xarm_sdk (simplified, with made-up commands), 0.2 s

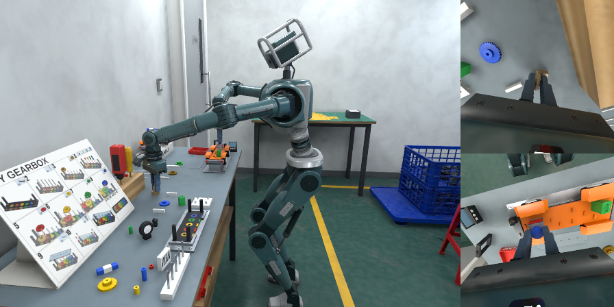R 375 -63 919, -1 0 -100, -1 100 0, 23. L 560 440 833, 0 1 -100, 78 -63 0, 12. Base. Camera 119 1523 1298, 12 -95 -27, -99 -12 -1
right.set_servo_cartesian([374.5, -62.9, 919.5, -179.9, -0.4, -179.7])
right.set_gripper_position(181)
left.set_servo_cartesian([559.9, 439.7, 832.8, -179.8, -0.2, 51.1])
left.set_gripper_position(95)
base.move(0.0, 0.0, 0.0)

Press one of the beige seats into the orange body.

right.set_servo_cartesian([374.5, -62.9, 916.5, -179.9, -0.4, -179.6])
right.set_gripper_position(2)
left.set_servo_cartesian([559.8, 439.0, 832.5, -179.7, -0.3, 51.1])
left.set_gripper_position(0)
